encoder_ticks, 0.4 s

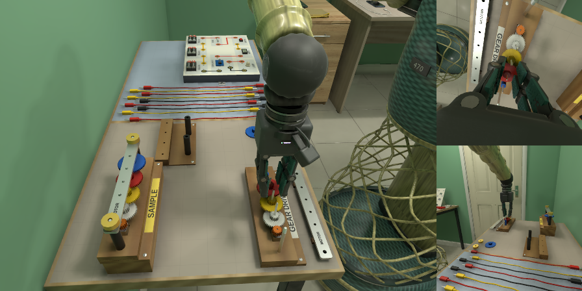R joints 109 5 72 95 -72 -72 1, 647 227 92, 0 0 -100, 99 -12 0, 24. Torso joints 551. Camera 817 577 499, -14 -75 -65, -98 18 1
3287,2102,2864,3130,1229,1225,2064,24,551

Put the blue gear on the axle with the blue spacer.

3316,2153,2891,3172,1248,1194,2064,27,551
